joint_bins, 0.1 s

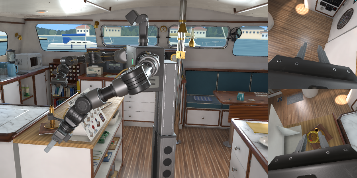R joints 81 44 -85 79 -53 19 -123, 643 -228 264, 20 65 -74, 95 -31 -1, 38. L joints 86 71 -113 96 -24 -12 -81, 591 497 192, 63 -11 -77, -17 -99 0, 37. Torso joints 932. Camera 404 1560 707, -18 -96 -23, -98 18 1

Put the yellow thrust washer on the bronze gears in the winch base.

126 119 126 118 131 129 126 67 128 128 128 129 128 127 128 86 128
